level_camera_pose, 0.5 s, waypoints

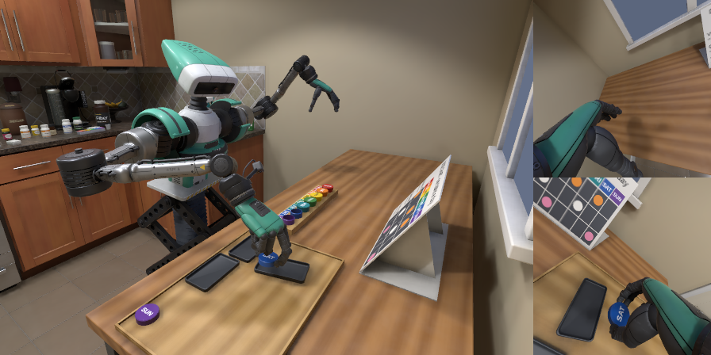R 5 384 547, 0 100 0, 84 0 -54, 38, tips 16 21 124, 24 73 125, 7 74 125, -10 42 56, -22 42 51. L 258 155 1334, 1 100 0, -100 1 1, 96, tips 15 12 123, 21 -106 124, 4 -106 125, -13 -107 122, -28 -104 102. Base. Camera 464, 0 34 94, 100 0 0
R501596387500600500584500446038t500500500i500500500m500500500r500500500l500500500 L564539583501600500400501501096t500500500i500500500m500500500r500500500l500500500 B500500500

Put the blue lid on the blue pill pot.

R510597418500600500583500445023t501513497i499494499m500493498r500502499l501500500
